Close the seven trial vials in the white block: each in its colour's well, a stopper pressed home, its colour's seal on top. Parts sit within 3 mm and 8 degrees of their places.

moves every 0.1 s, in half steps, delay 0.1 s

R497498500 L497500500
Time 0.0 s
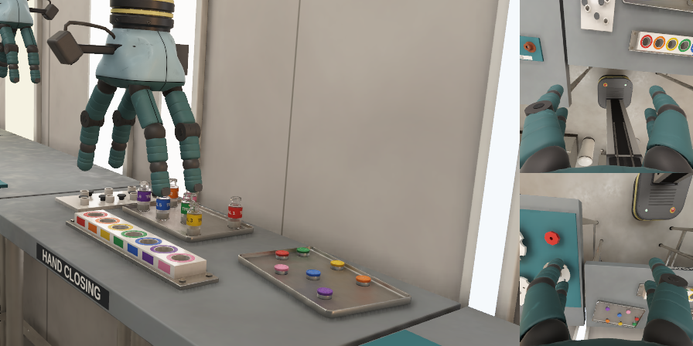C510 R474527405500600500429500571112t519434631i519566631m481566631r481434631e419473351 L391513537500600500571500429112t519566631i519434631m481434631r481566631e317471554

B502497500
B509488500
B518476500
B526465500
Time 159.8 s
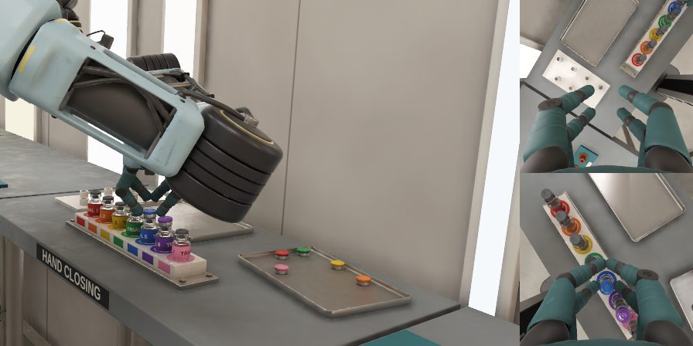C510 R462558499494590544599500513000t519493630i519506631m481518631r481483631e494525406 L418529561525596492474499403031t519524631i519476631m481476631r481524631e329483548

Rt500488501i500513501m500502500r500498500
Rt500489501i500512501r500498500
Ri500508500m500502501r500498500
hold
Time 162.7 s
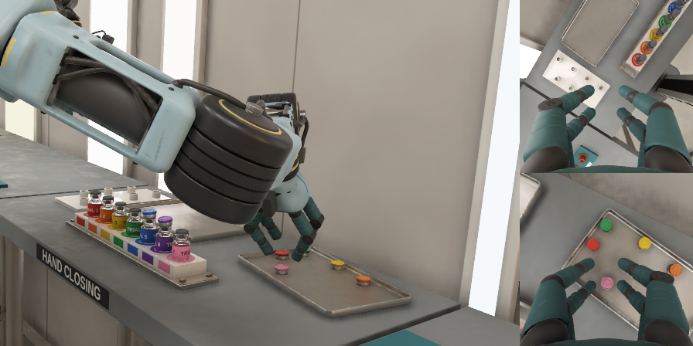C510 R517568488517590541592500462031t519476631i519523631m481524632r481477631e496521390 L418529561525597492474499403031t519524631i519476631m481476631r481524631e329483548

R503528500
R501528498e499504504
R498522499
R498514499t500505500i500495500m500494500r500505500
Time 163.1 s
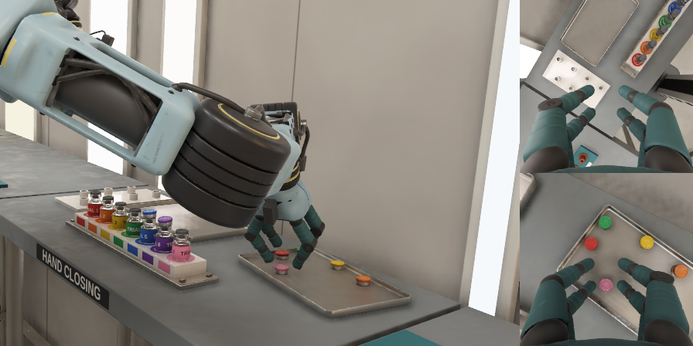C510 R517572488516590540593500462031t519476631i519523631m481524632r481477631e496522390 L418529561525597492474499403031t519524631i519476631m481476631r481524631e329483548

R498508499
Rt500505500i500495500m500494500r500505500
Rt500505500i500495500m500494500r500505500
Rt500505500i500495500m500494500r500505500
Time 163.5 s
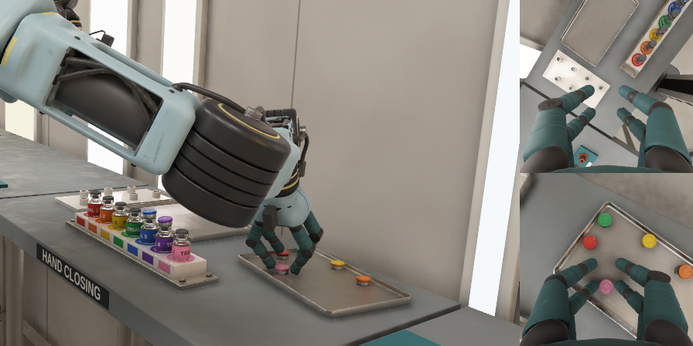C510 R517573488517590541592500462021t519482631i519519631m481519632r481481631e496522390 L418529560525597492474499403031t519524631i519476631m481476631r481524631e329483548

Rt500505500i500495500m500493499r500505500
Rt500505500i500495500m500498499r500499500
Rt500505500i500495500r500499500
Rt500505500i500495500
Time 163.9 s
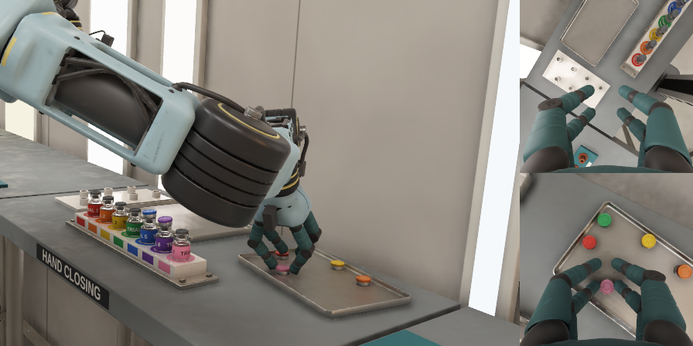C510 R517573488517590540592500462009t519488631i519513631m481519632r481483632e496522390 L418529560525597492474499403031t519524631i519476631m481476631r481524631e330483548

Rt500505500i500495500
Rt500505500i500495500m500499500
Rt500504500i500495500
Rt500502498i500496498m500494498r500505498
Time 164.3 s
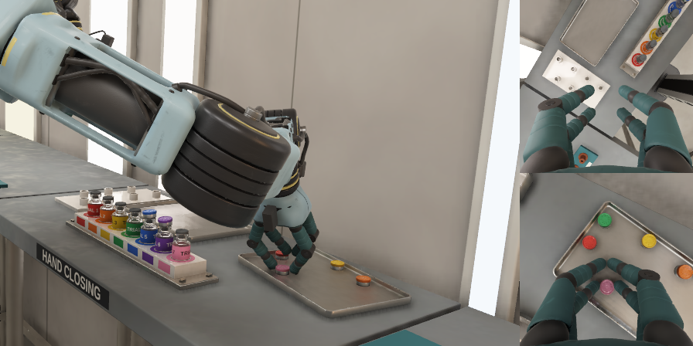C510 R517573488517590540593500462000t519494632i519508632m481519631r481483631e496522390 L418529561525597492474499403031t519524631i519476631m481476631r481524631e329483548

Rt500504497i500493496m500490497r500509497
Rt500502498i500496497m500494498r500506498
Ri500497498
R498498499
R498492499
R492474497
R484448495
